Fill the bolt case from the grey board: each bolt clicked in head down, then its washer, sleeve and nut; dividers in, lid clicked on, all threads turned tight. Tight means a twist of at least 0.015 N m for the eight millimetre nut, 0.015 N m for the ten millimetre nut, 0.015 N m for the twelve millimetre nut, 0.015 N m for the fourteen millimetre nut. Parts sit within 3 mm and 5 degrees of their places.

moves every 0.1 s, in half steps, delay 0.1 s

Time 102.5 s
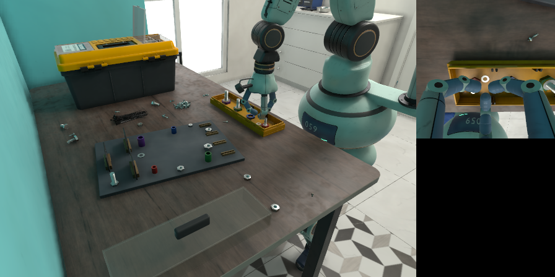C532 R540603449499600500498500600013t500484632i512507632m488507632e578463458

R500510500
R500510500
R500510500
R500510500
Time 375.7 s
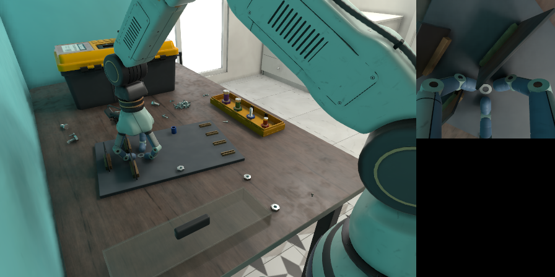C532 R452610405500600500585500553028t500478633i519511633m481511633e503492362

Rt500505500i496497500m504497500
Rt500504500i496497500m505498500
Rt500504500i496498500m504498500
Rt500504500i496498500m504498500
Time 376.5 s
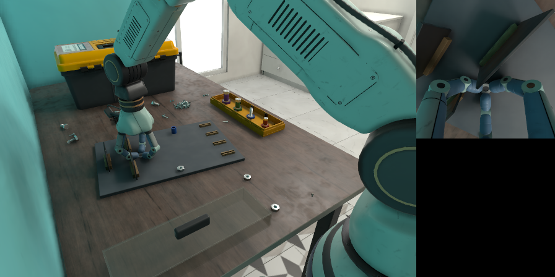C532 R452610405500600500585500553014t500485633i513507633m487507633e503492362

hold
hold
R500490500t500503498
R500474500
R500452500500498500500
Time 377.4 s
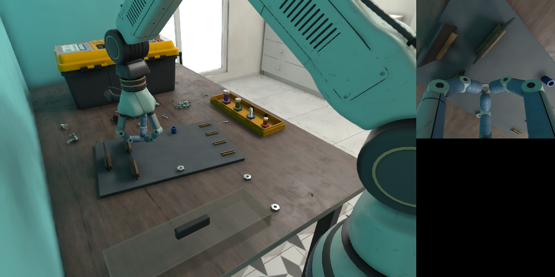C532 R458595409500600500582500557014t500485633i513507633m487507633e511484360

R580486556501488499500
R583496559501488499500
R584498557500488500500
R584500557500488500500
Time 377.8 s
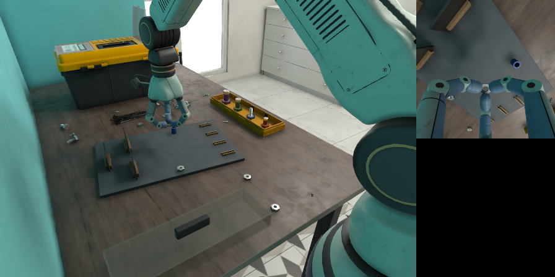C532 R473593420500600500577500564014t500485633i513507633m487507633e517481363

R587500557501488499500
R584500557501488499500
R583500556500488500500
R584502557500488500500
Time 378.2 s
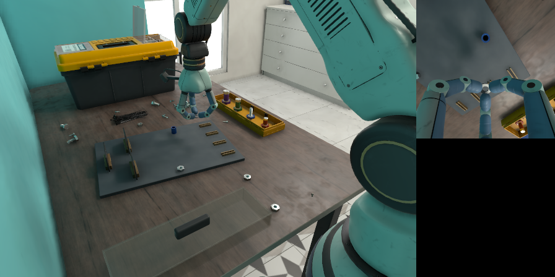C532 R494593434499600500570500571014t500485633i513507633m487507633e526480370

R584500557501488499500
R584500557501488499500
R584500557501488499500
R583502556500488500500
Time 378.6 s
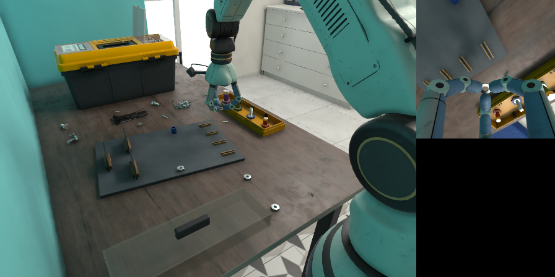C532 R513593446499600501563500578014t500485633i513507633m487507633e533482376

R581502557500488500500
R575506552501488499500
R567512546501490499500
R555518538501494499500
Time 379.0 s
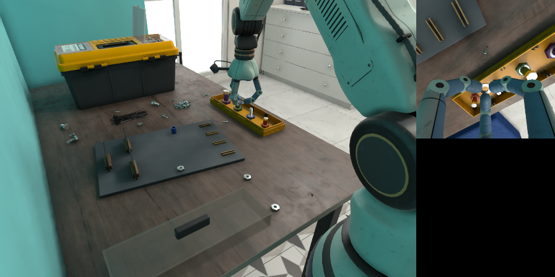C532 R530594457499600500556500583014t500485633i513507633m487507633e539486384

R541524527501496499500
R524524515
R510522507
R503512503
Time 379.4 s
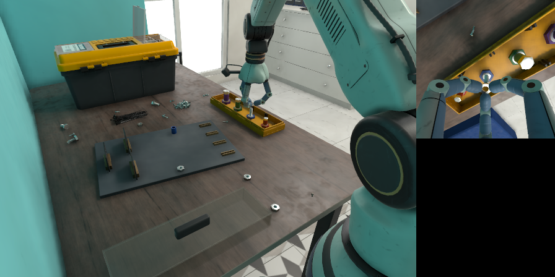C532 R536598461500600501555500584014t500485633i513507633m487507633e542489388

R500504500
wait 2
R499502501
R499506501
R500506500
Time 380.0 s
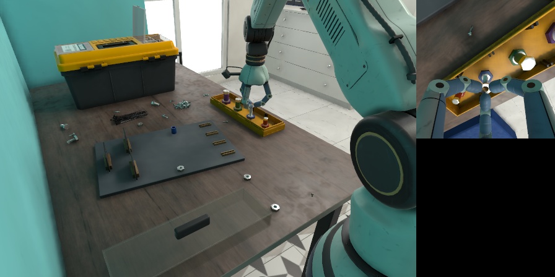C532 R536600462500600501555499584014t500485633i513507633m487507633e542490388

R500506500
hold
hold
hold
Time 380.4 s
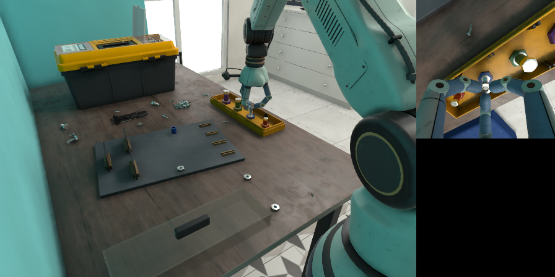C532 R536601462500600501555499584014t500485633i513507633m487507633e542491389

hold
R501500499
R501502499
R500504500
R500504500
R500506500
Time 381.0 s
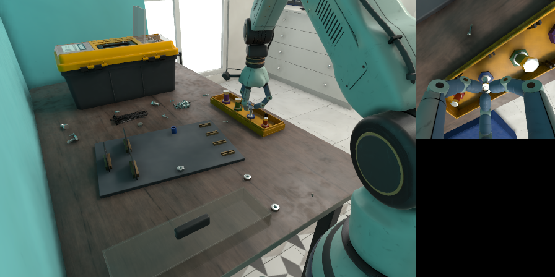C532 R536601462500600501555499584014t500485633i513507633m487507633e542491389

R500512500
R500520500
R500520500
R500518500
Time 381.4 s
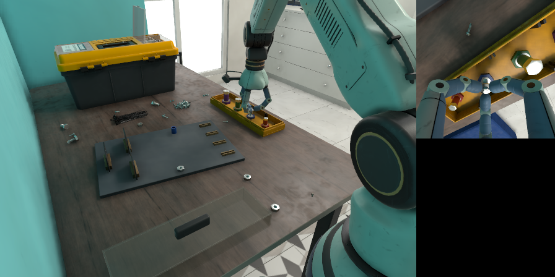C532 R536605462500600501555499584014t500485633i513507633m487507633e541492390

hold
R500504500
hold
hold
Rt500501499i498498498m503499498
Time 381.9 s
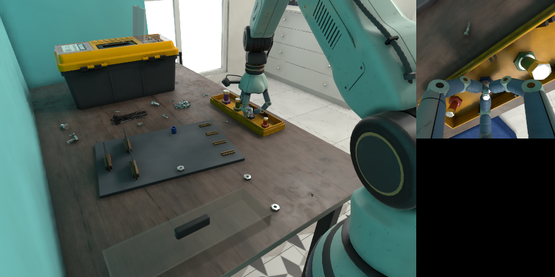C532 R536606462500600501555499584014t500485633i513507633m487507633e541493391

Rt500501500i499500500m501500500
Rt500498500i502501500m498501500
Rt500495500i504503500m496502500
Ri505503500m495503500
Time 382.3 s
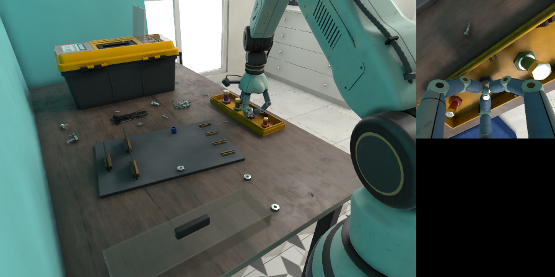C532 R536606462500600501555499584015t500484633i514507633m487508633e541493391

hold
Rm498501500
hold
R500490500
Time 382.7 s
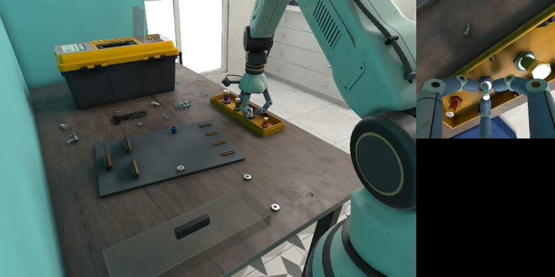C532 R536606462500600501555499584024t500480633i518510633m482510633e541493391

R500472500
R489454497
R470442488i499500500
R443448478
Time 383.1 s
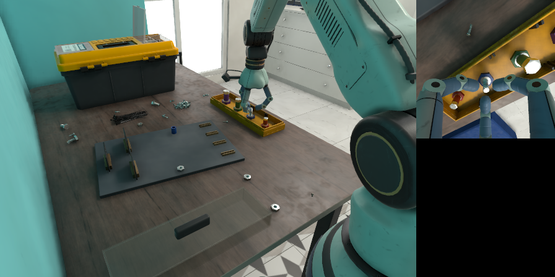C532 R534599461500600501555499584025t500480633i518510633m482510633e540488387

R421468467
R403484461
R399494457
R399498457
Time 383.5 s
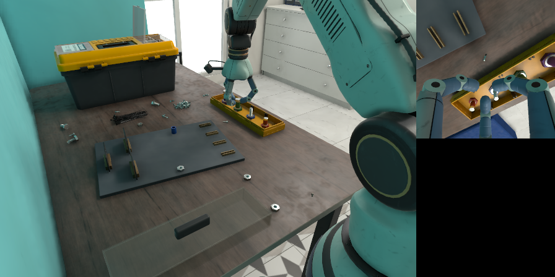C532 R519593455500600501555499584024t500480633i517510633m482510633e535485381

R401500458
R399502460499500501500
R398502458
R403504461
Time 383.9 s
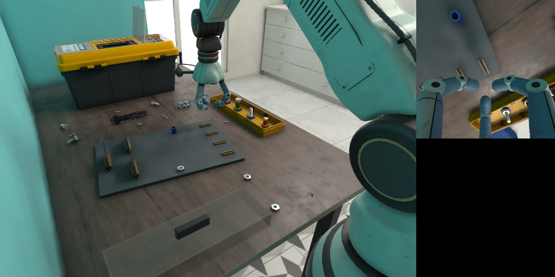C532 R494593445500600501555499584024t500480633i517510633m482510633e524486376

R408508463
R422518468
R442526476499500501500
R462530485
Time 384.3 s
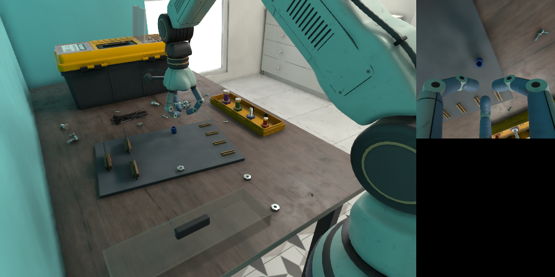C532 R477595438500600501555499584024t500480633i517510633m482510633e517489374

R483528492
R494520497
hold
R500502500
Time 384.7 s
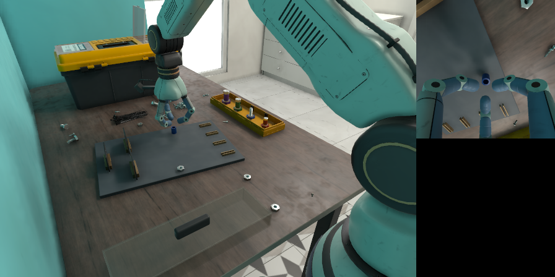C532 R472601436500600500555500584024t500480633i517510633m482510633e514493375

hold
hold
R500516500
R499532501
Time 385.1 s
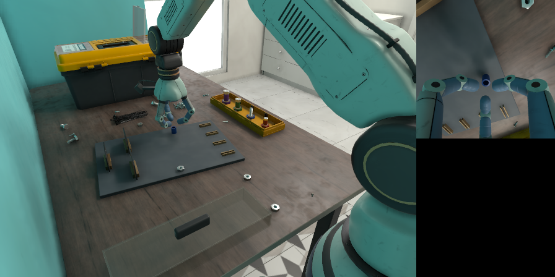C532 R472602436500600500555500584024t500480633i517510633m482510633e514493375

R499534501
R500526500
R500514500
R500506500
